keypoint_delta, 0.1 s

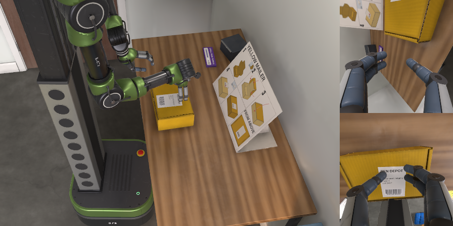R 57 1316 1144, 3 100 -2, 18 -2 -98, 36, tips 0 -29 147, 12 23 147, -12 23 147. L -103 1288 1301, 74 66 14, -64 75 -12, 40, tips 0 29 146, 12 -28 147, -12 -28 147. Base. Camera 1445, 0 79 62, 100 0 0

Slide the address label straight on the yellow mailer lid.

R496467462518498510520498498t500499499i500506500m500506500 L500500500502497500496504499t500499500i500499500m500500500 B500500500
